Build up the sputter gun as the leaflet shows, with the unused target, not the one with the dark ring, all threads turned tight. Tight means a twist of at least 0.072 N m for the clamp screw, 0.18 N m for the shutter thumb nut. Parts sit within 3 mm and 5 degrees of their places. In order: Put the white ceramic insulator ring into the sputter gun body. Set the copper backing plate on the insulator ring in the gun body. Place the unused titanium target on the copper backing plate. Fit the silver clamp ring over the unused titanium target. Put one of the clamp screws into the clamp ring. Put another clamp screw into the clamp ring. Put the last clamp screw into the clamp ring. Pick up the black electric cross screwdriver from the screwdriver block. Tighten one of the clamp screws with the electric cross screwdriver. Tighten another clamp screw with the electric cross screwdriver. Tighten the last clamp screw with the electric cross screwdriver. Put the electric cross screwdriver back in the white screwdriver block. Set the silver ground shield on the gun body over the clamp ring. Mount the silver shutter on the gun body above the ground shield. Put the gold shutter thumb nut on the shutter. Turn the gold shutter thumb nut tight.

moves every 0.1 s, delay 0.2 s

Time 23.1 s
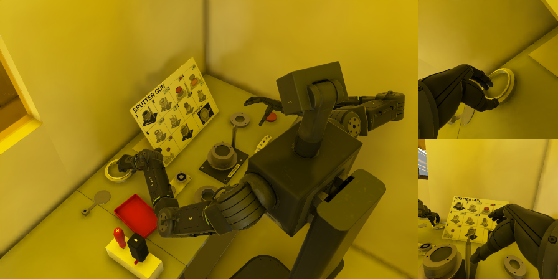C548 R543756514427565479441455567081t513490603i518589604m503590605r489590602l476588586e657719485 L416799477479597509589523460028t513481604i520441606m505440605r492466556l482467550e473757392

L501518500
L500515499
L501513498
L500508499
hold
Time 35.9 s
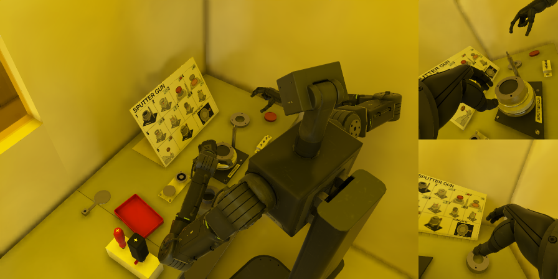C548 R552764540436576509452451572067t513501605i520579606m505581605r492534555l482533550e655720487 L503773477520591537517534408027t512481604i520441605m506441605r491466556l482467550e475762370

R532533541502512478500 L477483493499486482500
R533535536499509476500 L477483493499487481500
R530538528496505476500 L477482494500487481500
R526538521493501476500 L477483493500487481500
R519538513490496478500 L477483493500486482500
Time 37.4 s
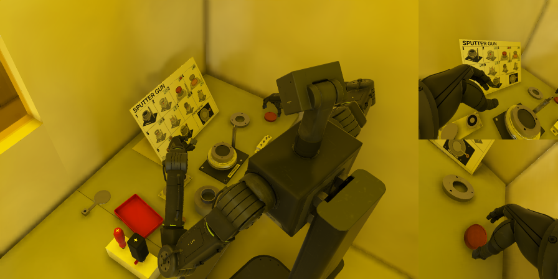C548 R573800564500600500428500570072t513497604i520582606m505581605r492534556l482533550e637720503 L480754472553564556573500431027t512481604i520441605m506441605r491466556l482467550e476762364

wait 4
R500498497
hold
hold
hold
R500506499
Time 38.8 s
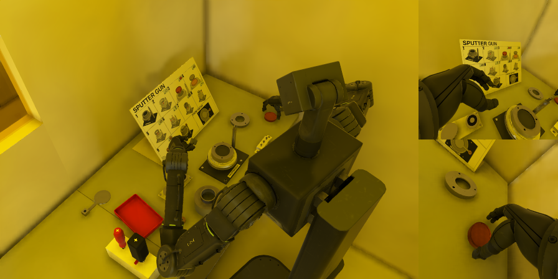C548 R573804564500600500428500570072t513497604i520582606m505581605r492534556l482533550e636722503 L480754472552564556573500432027t512481604i520441605m506441605r491466556l482467550e475761364

R500508499
hold
hold
Rt500503500i500498500m500497500
Rt500506500i500496500m500495500
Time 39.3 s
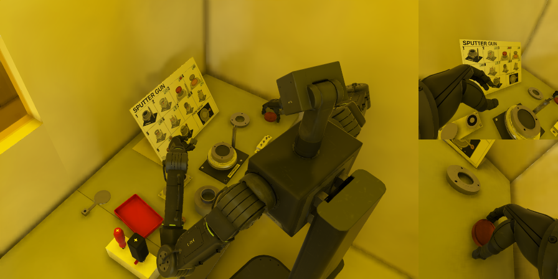C548 R573809564500600500428500570072t513497604i520582606m505581605r492534556l482533550e634725503 L480754472552564556573500432027t512481604i520441605m506441605r491466556l482467550e475761364

Ri500496500
Rt500505500i500496500m500495500
Rt500505500i500496500m500495500
Rt500505500i500496500m500495500
Rt500505500i500496500m500501500
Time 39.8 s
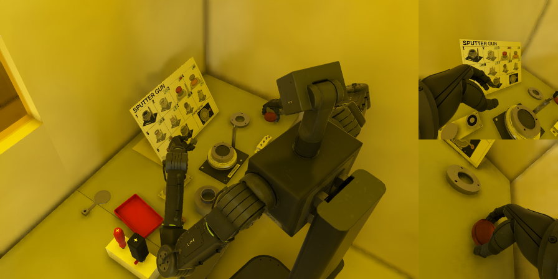C548 R573809564500600500428500570060t513503604i520577606m505576605r492534556l482533550e634725503 L480754472552564556573500432027t512481604i520441605m506441605r491466556l482467550e475761364

Rt499500500i500496500 L500499498
Rt500501500i500501500m500499500
Rt500511500i500496500m500493499r500500499l500500499
Rt501521498i500491500m500489498r500500497l500500498
Rt502526496i499487499m500487498l501500498
R500497498l501500498
R500490498t502525496i499487499m500487498r500500498l501500498
R500481498r500500498
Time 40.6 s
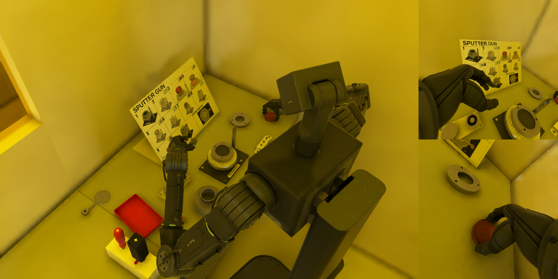C548 R573809564500600500428500570053t513508605i520573605m505573605r492533553l482533549e634725503 L480754472552564556573500432027t512481604i520441605m506441605r491466556l482467550e475761364

R500477499r500500498l500500498
R500477499
R499484498r500500498l500500498
hold
hold
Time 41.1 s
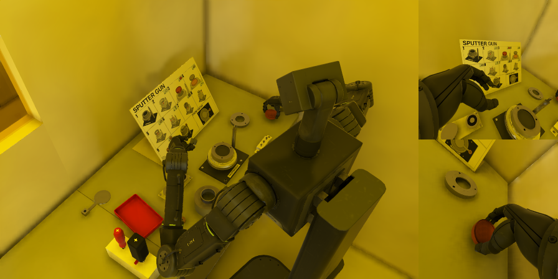C548 R573803564500600500428500570053t513508605i520573605m505573605r492533551l482533546e637722503 L480754472552564556573500432027t512481604i520441605m506441605r491466556l482467550e475761363

Rr500501498l500501498
hold
hold
hold
R500484499500498500500
R500468498500497500500r500501499l500501500
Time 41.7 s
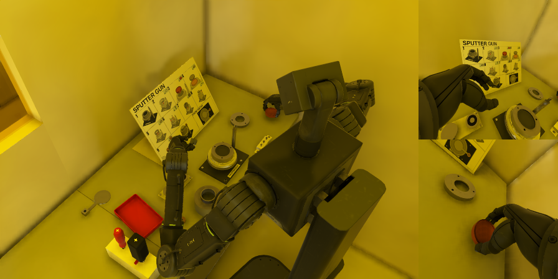C548 R573801564500600500428500570053t513508605i520573605m505573605r492534548l482534543e637721503 L480754472552564556573500432027t512481604i520441605m506441605r491466556l482467550e475761364

R497449495500495500500
R492441488500493500500
R481443476500492500500
R471452463500492500500r499501500
R462463453500492500500
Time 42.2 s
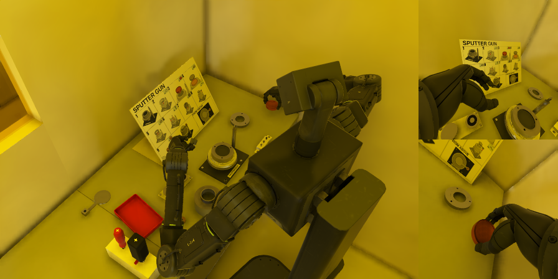C548 R572786562500600500424500566052t513508605i520573605m505573605r492535547l482535543e641714502 L480754472552564556573500432027t512481604i520441605m506441605r491466556l482467550e475761363

R458470448500492500500
R456473446500492500500e493500505
R456474445499492500500e489504507
R456475444499493500500e485507509
R456475444499493500500e481511511
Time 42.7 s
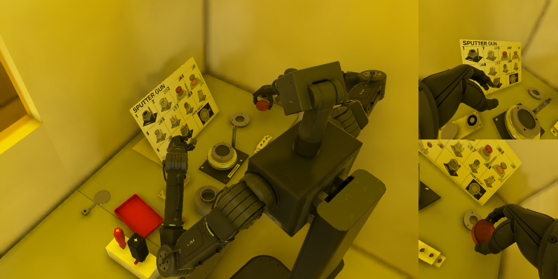C548 R556772543500600500418500557052t513508605i520573605m505573605r491536547l482535543e643710502 L480754472552564556573500432027t512481604i520441605m506441605r491466556l482467550e475761364

R455475445500493500500
R455475446500492500500
R456475446500492501500
R456475446500492501500
R457475445500493501500
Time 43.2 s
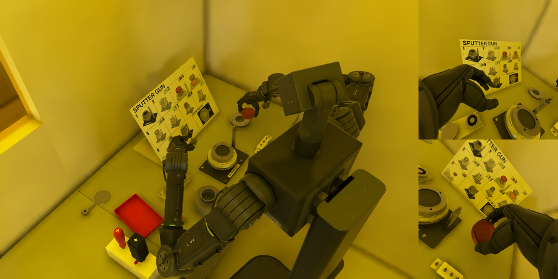C548 R538762521501600500412501548052t513508605i520572605m505573605r491536547l482535543e635714506 L480754472552564556573500432027t512481604i520441605m506441605r491466556l482467550e475761364

R456476445500493500500e445512516
R457484446500492500500e443501516
R459496449500491500500e444493514
R470521461500491500500e461497508
R481544475500491500500e479510500
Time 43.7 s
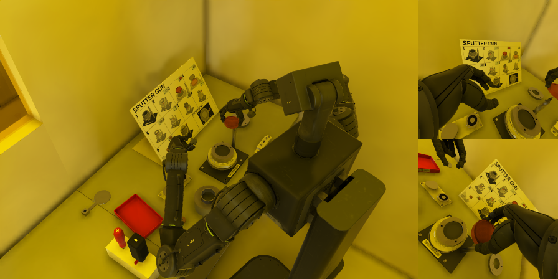C548 R521754501500600500408500539052t513508605i520572605m505573605r491536547l482535543e615720513 L480754472552564556573500432027t512481604i520441605m506441605r491466556l482467550e475761364

R493560489499492500500
R499564496499493500500
R502555499500495501500
R502542499500496501500
R502524499
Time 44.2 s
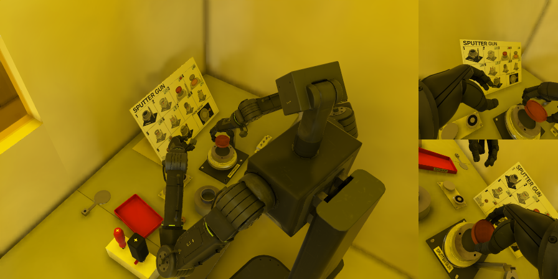C548 R512773491501600500404501527052t513508605i520572605m505573605r491536547l482535543e605724513 L480754472552564556573500432027t512481604i520441605m506441605r491466556l482467550e475761363

hold
R502503499
hold
hold
hold
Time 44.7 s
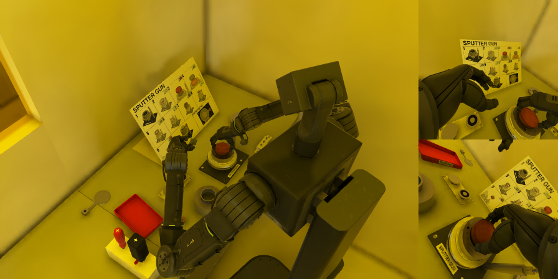C548 R513781491500600500403500524052t513508605i520572605m505573605r491536547l482535543e606729511 L480754472552564556573500432027t512481604i520441605m506441605r491466556l482467550e475761363

hold
hold
hold
R501499500
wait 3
R500501500
R501504500501500499500
R501506499
R501505499
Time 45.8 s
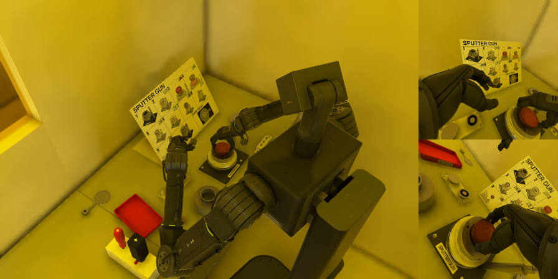C548 R513782491500600500403500525052t513508605i520572605m505573605r491536547l482535543e606729511 L480754472553564556573500432027t512481604i520441605m506441605r491466556l482467550e475761363

R500503499
hold
hold
hold
hold
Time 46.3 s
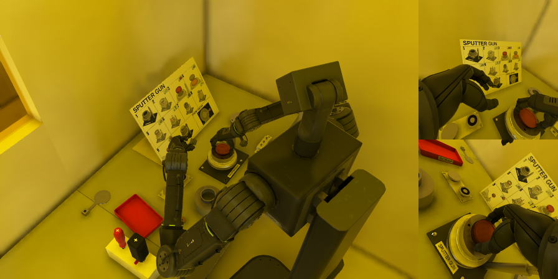C548 R513784491501600501403501525052t513508605i520572605m505573605r491536547l482535543e606730511 L480754472552564556573500432027t512481604i520441605m506441605r491466556l482467550e475761363

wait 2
R501500499t501513499i499494500m500494500
Rt500501500i500499500m500499500
Rt500499500i500501500m500501500
Rt500499500i500502500m500502500
Rt500499500i500502500m500503500
Rt500498500i500503500m500503500
Rt500490499i500508500m500510500r500500502l500499502
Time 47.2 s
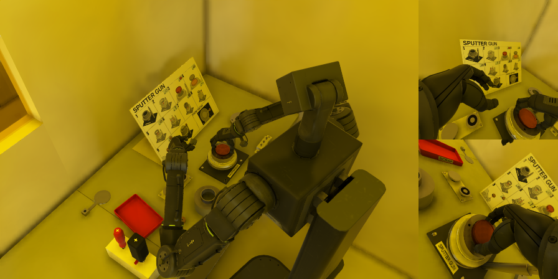C548 R513784491501600501403500524056t513505605i520574605m505574605r491536547l482535543e606730511 L480754472552564556573500432027t512481604i520441605m506441605r491466556l482467550e475761363

Rt499491500i500506500m500511500r500499503
Rt499494500m500511500r500499506l501498505
Rm500507500l500500503
Rm500502500l500500503
Rm500495500r500500502
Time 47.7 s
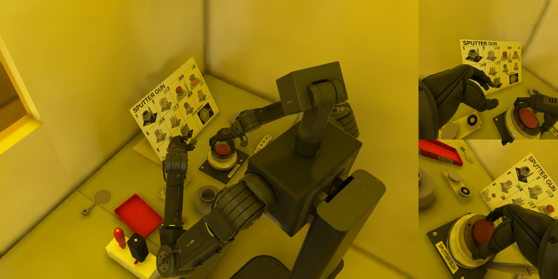C548 R513784491501600501403501524075t513496605i520581605m505587605r491535552l482533547e606730511 L480754472552564556573500432027t512481604i520441605m506441605r491466556l482467550e475761364

Rm500494500
Rm500495500l501500501
Rm500496500r500500501
Rm500496500
R501497498m500495500r500499501l500499501 L500501498t500503500i500497500m500497500
R501485498500500501500 L498506496497501503500t500508500i500492500m500491500
R501472500501501503500m500495501 L494513494494502507500t500514500i500487500m500486500
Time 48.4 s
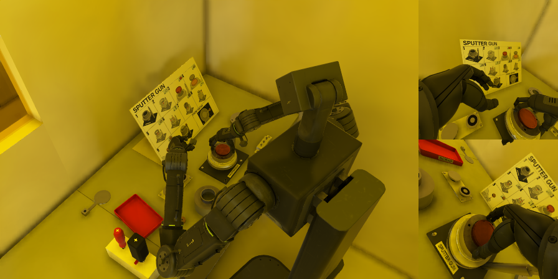C548 R513784491501600501403501524074t512497605i520581605m505585605r491535555l482534549e606730511 L480754472553564556573500432027t512481604i520441605m506441605r491466556l482467550e475761363

R501464510503502509500m500500501 L490522491491503511500t500516500i500485500m500485500
R503463521505503515500m500501500 L486528489488504514500
R510469534507504520500 L484533487487505516500
R521475541508505522500 L484534486486505517500
R536481537508505523500m500501500 L484535486485504517500
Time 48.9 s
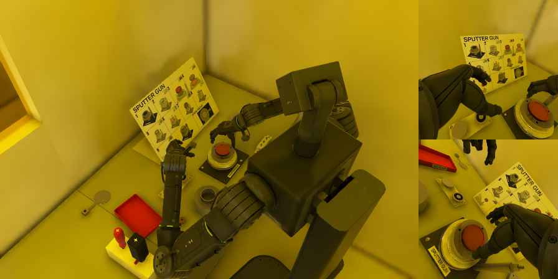C548 R513776493495600502404495526072t512497605i520581605m505580606r491534555l482533550e610727511 L477759470548572550571501430057t512495605i520426605m506426606r491466556l482467550e473759361

R549484527508505523500 L484535486485504517500
R559486513508505523500 L483535486485504517500
R563488501509505522500 L484535486485505517500
R562493492509504521500 L484535486486505516500
R557498486508503520500 L484534486486504516500
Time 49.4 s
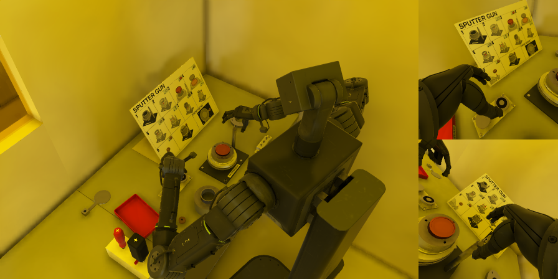C548 R526765508462591516414459531073t512497605i520581605m505582605r491534555l482533550e636719504 L469776463530591529566502425064t512499604i520423605m506423605r491466556l482467550e469756359

R543510486507502520500 L484533487487504515500
R529524488506502520500 L485532488487504515500
R516532492505502518500 L488527490489503513500
R509532494504501514500 L491521492491502510500
R504522496503501509500 L495512494495501506500
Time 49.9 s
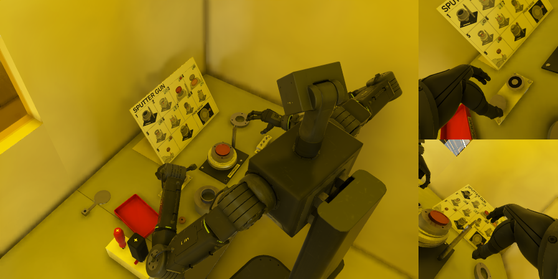C548 R546765506439574529432433529073t512497605i520581605m505582605r491534555l482533550e651708496 L462791457509599508560501420064t512499604i520423605m506423605r491466556l482467550e468755359

R502512497 L498506496497501503500
hold
hold
hold
hold
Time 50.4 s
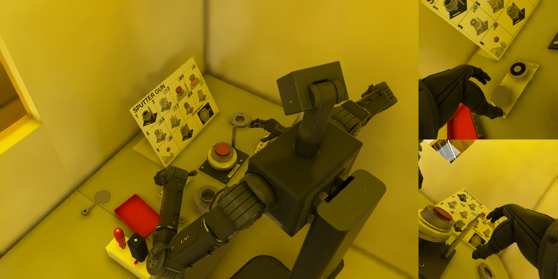C548 R548774504430564532442423527073t512497605i520581605m505582605r491534555l482533550e650717494 L459797455500600500558500419064t512499604i520423605m506423605r491466556l482467550e469756360

hold
L500507499
L500515499
L500519499
L500518499
L501515500
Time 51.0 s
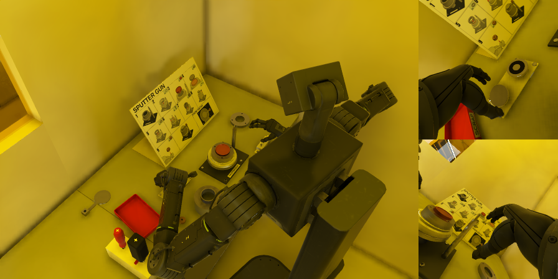C548 R548774504431564532442423528073t512497605i520581605m505582605r491534555l482533550e650717494 L459800455500600500558500419064t512499604i520423605m506423605r491466556l482467550e469756360

L501513499
L501509499
hold
L500501499
Lt500497500i500503500m500503500
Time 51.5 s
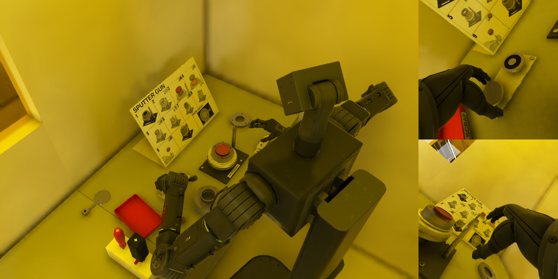C548 R548774504431564532442424528073t512497605i520581605m505582605r491534555l482533550e650717494 L459805455500600500558500419064t512499604i520423605m506423605r491466556l482467550e471758360

Lt500495500i500505500m500505500
Li500505500
Lt500495500i500505500m500505500
Lt500495500i500505500m500505500
Lt500495500i500505500m500505500
Lt500496500i500505500m500505500
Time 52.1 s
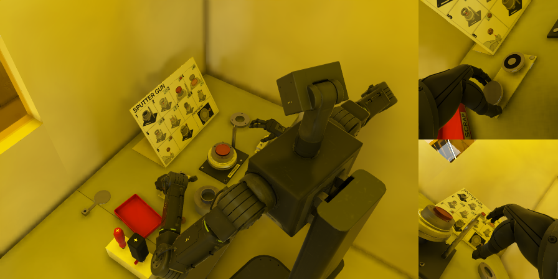C548 R548774504431564532442424528073t512497605i520581605m505582605r491534555l482533550e650717494 L459805455500600500558500419054t512495604i520428605m506428605r491466556l482467550e471758360

Lt500501500i499500500m500505500
Lt500497500i499501500m500501499
Lt501489499i499504500m500503499r500500498l500500499
Lt501482498i500508499m500506498l501500498
Lt501482498i500508499m499507498r500500497
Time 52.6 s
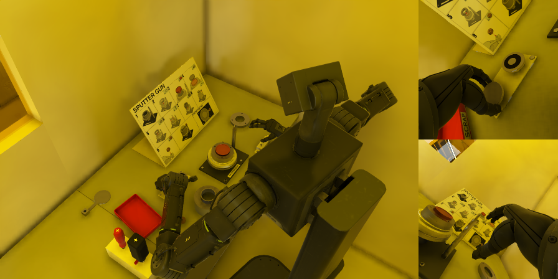C548 R548774504431564532442424528073t512497605i520581605m505582605r491534555l482533550e650717494 L459805455500600500558500419048t512493604i520432605m506433606r491466556l482467550e471758360

L500498499t501482498i499510499m499509498l501499498
L500491499i499510499r500500498l501500498
L500482499r500500498
L500478499r500500498l500500498
L501479499
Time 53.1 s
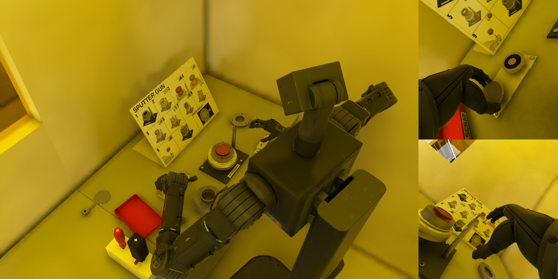C548 R548774504431564532442424528073t512497605i520581605m505582605r491534555l482533550e650717494 L459805455500600500558500419044t512490605i520432605m505433605r492466553l483467547e471758360

L500486499r500500498l500500498
hold
hold
Lm501508499r500499498l500499499
hold
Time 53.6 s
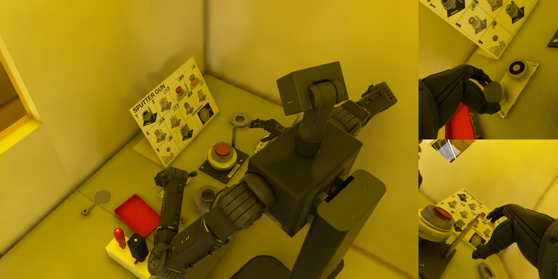C548 R548774504431564532442423528073t512497605i520581605m505582605r491534555l482533550e650717494 L459798455500600500558500419044t512490605i520433605m505433605r492466550l482467545e469756360

hold
hold
L510495505500503500500
L521489513501507499500
L535482522501512499500e499502522
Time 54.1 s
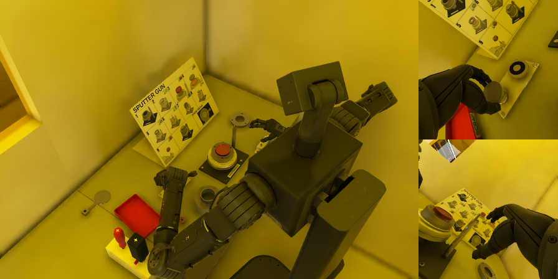C548 R548774504431564532442424528073t512497605i520581605m505582605r491534555l482533550e650717494 L459798455500600500558500419044t512490605i520433605m506433605r492465548l482466544e469756360

L544478528500515499500
L549476532500517499500
L551474533500517499500
L552474534500518499500e500498543
L552473534501518499500e491487546
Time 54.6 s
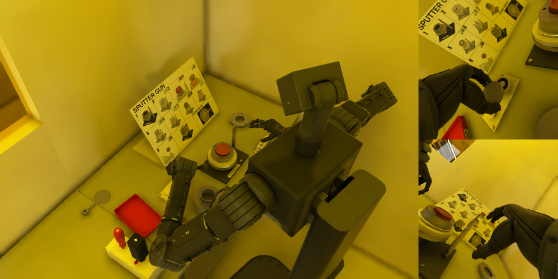C548 R548774504431564532442424528073t512497605i520581605m505582605r491534555l482533550e650717494 L472792464501600500545499411044t512490605i520433605m506433605r492465548l482466544e470758369

L551474534501518499500e483476550
L551474533500518499500e481468552
L551474533500518499500e484462555
L550475532500518498500e488459555
L545486529500517498500e495465547
